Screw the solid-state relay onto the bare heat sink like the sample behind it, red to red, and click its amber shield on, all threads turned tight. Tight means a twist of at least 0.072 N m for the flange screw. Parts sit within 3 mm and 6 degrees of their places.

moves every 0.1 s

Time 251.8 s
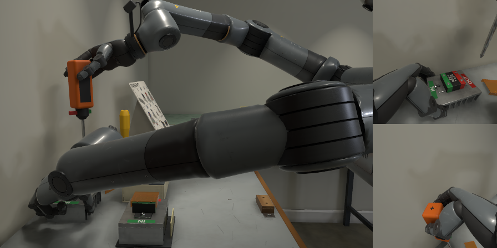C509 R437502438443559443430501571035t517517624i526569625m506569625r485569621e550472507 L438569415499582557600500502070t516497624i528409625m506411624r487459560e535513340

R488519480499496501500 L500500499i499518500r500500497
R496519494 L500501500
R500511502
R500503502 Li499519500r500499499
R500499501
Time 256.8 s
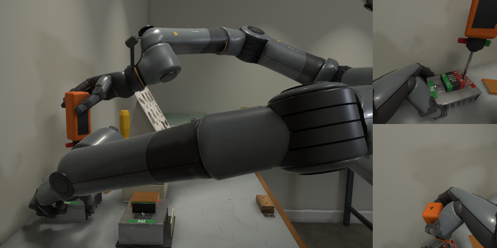C509 R439518434442557442428498570035t517517624i526569625m506569624r485569621e547477505 L438569415499582557600500502070t516497624i528409625m506411624r486457557e535514340

hold
hold
hold
R498507501
hold
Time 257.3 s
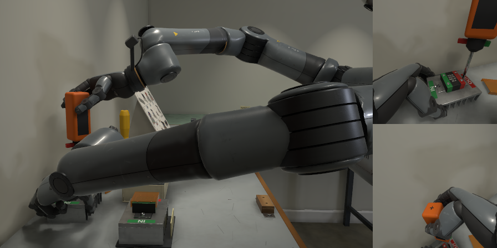C509 R439518434442557442428498570035t517517624i526569625m506569624r485569621e547478505 L438569415499582557600500502070t516497624i528409625m506411624r486457557e535514340

hold
R499506500
hold
hold
hold
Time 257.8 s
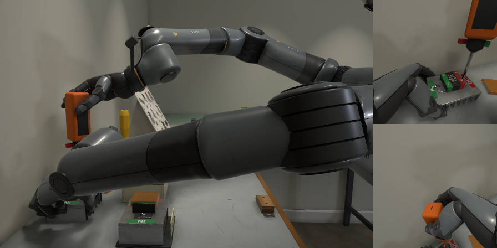C509 R438519434442557442428499570035t517517624i526569625m506569624r485569621e547478505 L438569415499582557600500502070t516497624i528409625m506411624r486457557e535514340

hold
R499506500
hold
hold
Rt500539487
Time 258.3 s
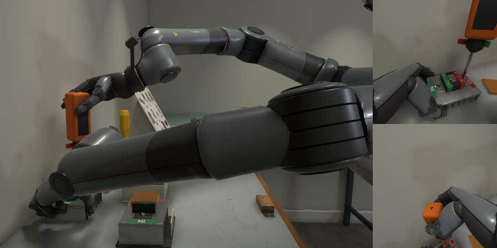C509 R439519434442557442428498569035t517517624i526569625m506569624r485569621e547478505 L438569415499582557600500502070t516497624i528409625m506411624r486457557e535514340

hold
hold
hold
hold
Rt504539488m500485494
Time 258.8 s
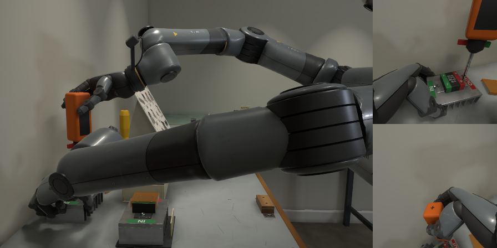C509 R439518434444557440427500568035t514517623i525569625m506570625r485571621e547478506 L438569415499582557600500501069t516495624i528409625m506410624r486457557e535514340

hold
hold
R497503502
R497500502502501500500
R497500502501495500500
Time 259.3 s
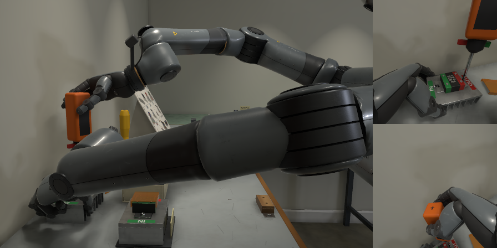C509 R439518434445558440427500568035t515517623i525569625m506570625r485571621e547478506 L438569415499582557600500501068t516494624i528409625m506411624r486457557e535514340

R497501502501489500500
R497501502501486501500
R498501501501486501500
R498500501501488501500
R498500501501492501500
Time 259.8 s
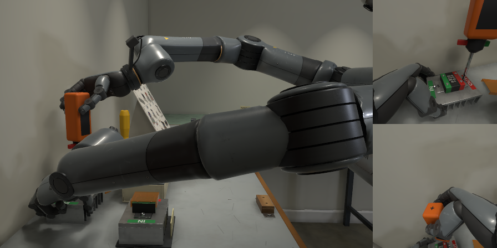C509 R439518434460558429413500549035t516517623i525569625m506569624r485570621e547484512 L438569415498582557600501502068t516494624i528409625m506411624r486457557e535513340

R499500501500496501500
R499499500500498501500
R499496500t503539488
R500491500
R501478502
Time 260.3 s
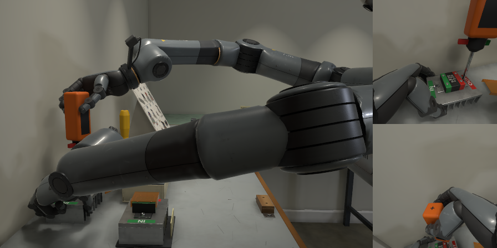C509 R438517434463558428411500546035t516517623i525569625m506569624r485570621e547485513 L437569415498582557600501502068t517495624i528409625m506411624r486457557e535513340

R502469508500502501500 L501501500
R506475526500505501500e513483513
R510487543500508500500t505540487
R511494553500510500500
R511497554500510500500
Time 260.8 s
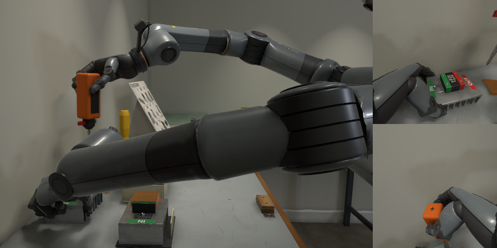C509 R441507450454558432417499555035t515517623i525568625m506569624r485570621e555478522 L437569415498582557600501502068t517495624i528409625m506411624r486457557e535513340

R511498553501510500500
R511498550501510500500
R510498545500509500500
R508499537500507499500t506540487
R504499521500504499500
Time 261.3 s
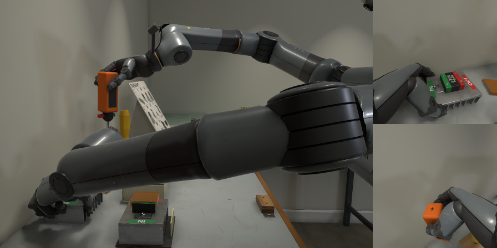C509 R446506475444558441427498568035t515517623i525568625m506569624r485570621e567477535 L437569415498582557600501502068t517494624i528409625m506411624r486457557e535513340

R501499506
hold
hold
hold
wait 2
L501500500
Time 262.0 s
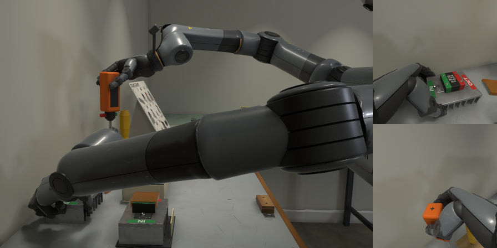C509 R446507478443558442428499569035t516516623i525568625m506569624r485570621e567477535 L438569415498582557600501502068t517495624i528409625m506411624r486457557e535513340

L502500500500496499500
L504500500500492499500
Rt507540487r500495499 L506501501500488499500
L507501501500486499500
L508502500500486498500
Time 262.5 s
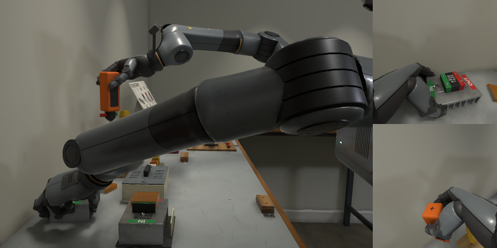C509 R446506478443558442428499569035t517516623i525568625m506569624r485569621e567477535 L440569415488582556598501520068t516494624i528409625m506411624r486457557e535502341

L508502500500485498500e497469515
L507502501500485498500e497474516
L507502502500485498500
L507502502500485499500
L507502503500485499500
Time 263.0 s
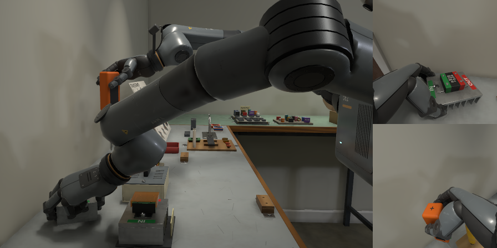C509 R446507478443558442428499569035t517516623i525568625m506569624r485569621e567477535 L442569416473582551589501545068t516494624i528409625m506411624r486457557e534490348

L506502504500485498500
L506502505500485498500
L506502505500485499500
Rt504541487 L506502505501485499500
L507502505501486499500
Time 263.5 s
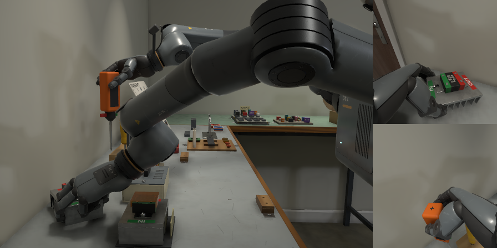C509 R446507478443558442428499569035t517516623i525568625m506569624r485569621e567477535 L444569417460582542573501568068t516494624i528409625m506411624r486457557e531489354

L506502506501486499500t503465495i499519500
L505502506501487498500
L505502505501490498500
L504502503501494499500
hold
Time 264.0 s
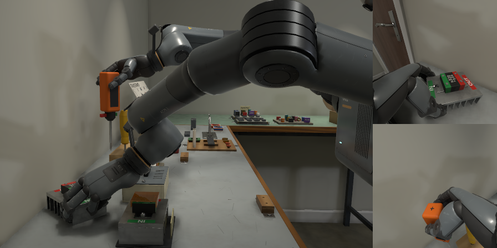C509 R446507478443558442428499569035t517516623i525568625m506569624r485569621e567477535 L446569419453581534561501579067t516494623i528409625m506411624r486457557e529490360

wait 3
L501502502t501482499i500510500m500511499
Lt500501500i500501500m500501500
Li500499500m500499500
Lt500501500i500498500m500498500
Li500498500m500498500
Lt500501500i500498500m500498500
Lt500509500i501492500m500492500r500502504
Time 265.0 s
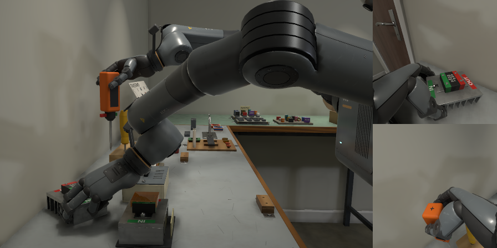C509 R446507478443558442428499569035t517516623i525568625m506569624r485569621e567477535 L446569419454582535560500580075t516498623i528406624m506407624r486457557e529490360

Lt501515499i501489499m500485500r500502506
Lm500485500r500502507
Lt500506499i501495499m500494500r500501505
Li500499500r500501504
hold
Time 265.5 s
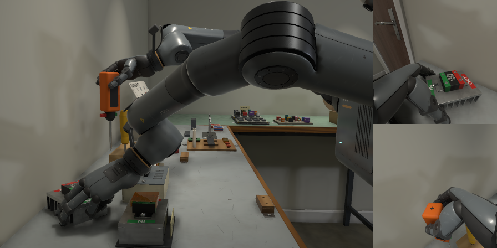C509 R446507478443558442428499569035t517516623i525568625m506569624r485569621e567477535 L446569419454582535560500580096t517512622i529394623m506393624r487460565e529490360

hold
Li500501500m500501500r500500501
hold
hold
hold
hold
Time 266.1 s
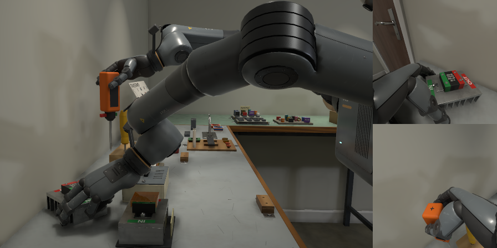C509 R446507478443558442428499569035t517516623i525568625m506569624r485569621e567477535 L446569419454582535560500580096t517511622i529395624m506395624r487460567e529490360

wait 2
L502496499
L505492496
L506487495500499499500
L506484494500497497500
L504481495500494495500
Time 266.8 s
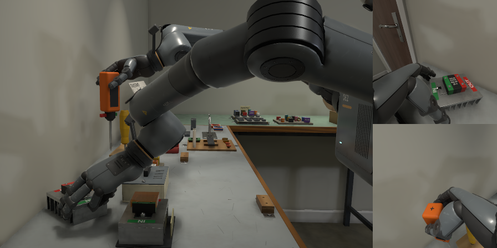C509 R446507478443558442428499569035t517516623i525568625m506569624r485569621e567477535 L448564417455583534559499581096t517511622i529395624m506395624r487460567e531487357

L500478496500491491500
L498479498500490490500
L498483499500490491500
L499488499500493493500
hold
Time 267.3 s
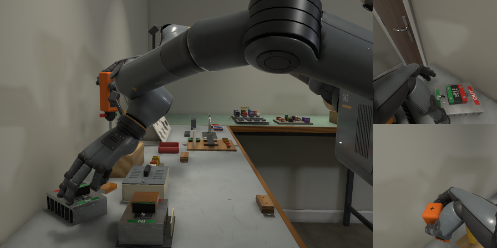C509 R446507478443558442428499569035t517516623i525568625m506569624r485569621e567477535 L448555416463589528544490589096t517511622i529395624m506395624r487460567e531485360

hold
hold
hold
Lm500503500
Lm500519498
Lt500501500m500546484
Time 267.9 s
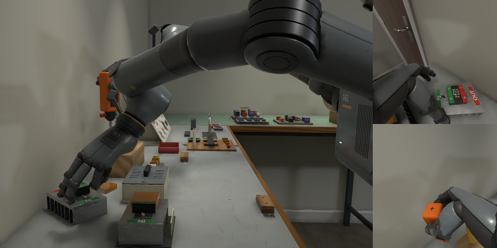C509 R446507478443558442428499569035t517516623i525568625m506569624r485569621e567477535 L448555416464589528543490590096t517511622i529395624m506400624r487460567e531485360

Lm500555460
Lt500501500m500540455
Lm500517467
hold
hold
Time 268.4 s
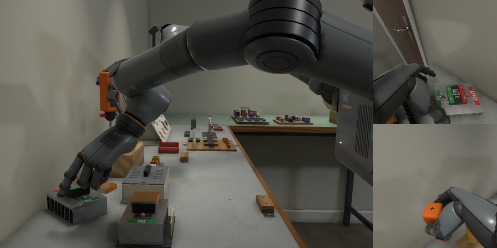C509 R446507478443558442428499569035t517516623i525568625m506569624r485569621e567477535 L448555416464589528543490590070t516512622i529395624m506456577r487460567e531485360

L499500501500499499500i500503501
L499501501500497497500t500494502i499511502m500500499
L499502502500497497500t500489502i498516499
L498502502500497497500i499513497
L498501502500497497500t500489500i499510492
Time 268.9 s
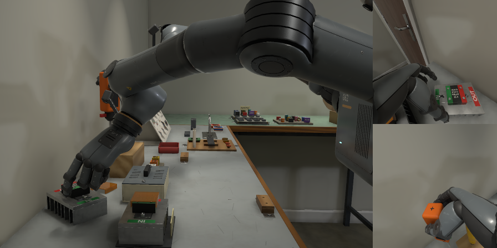C509 R446507478443558442428499569035t517516623i525568625m506569624r485569621e567477535 L447556416466590526539488591053t517503624i527411623m506456575r487460567e530487363

L499501502500497497500t500491495i499511486
L499502501500497497500t500490491i499511487
L498502501500497497500t500489485i499510492
L499502502500497498500t500489488i499510498
L499501502500497498500t500490492i499512500
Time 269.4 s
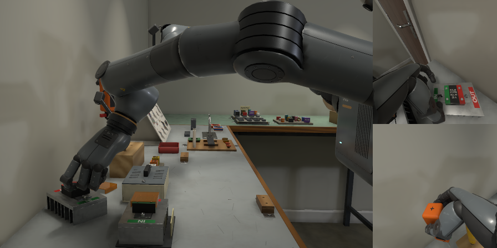C509 R446507478443558442428499569035t517516623i525568625m506569624r485569621e567477535 L446557417470592525533486593028t517486611i526427609m506456575r487460567e528489367

Rt504540487 L499502501t501490497i499512500
L499503501500499499500t500491499i499505500
L500503500t500490500i499504500
L501502500t500492500
L501503500i500501500
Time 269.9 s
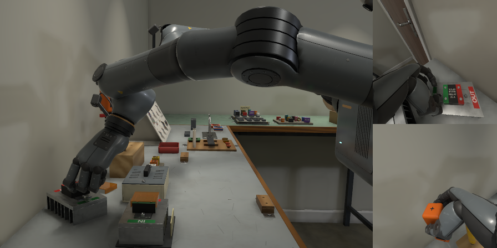C509 R446507478443558442428499569035t516516623i525568625m506569624r485569621e567477535 L446559418471593524531485594009t517472608i525438609m506456575r487460567e528490369

L500503500t501503499i500503499m500500499r500500499
L500503500t500502500i500501500m500499500r500499500
L500503500t500498500m500500501r500500501
L501503500i500499500m500500501r500500501
L501502499t500499500
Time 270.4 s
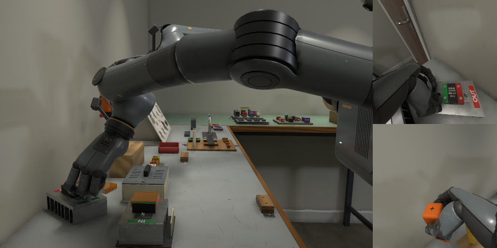C509 R446507478443558442428499569035t516516623i525568625m506569624r485569621e567477535 L446561418471593524531485594006t518470608i525440609m506456575r487460567e527491369

Lt500499499i500502499m500500498r500500498
Lt500498500i500499500m500500499r500500499
Lt500498499i500502499
Lt500499500i500499500m500500501r500500501
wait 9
L501503501501499499500
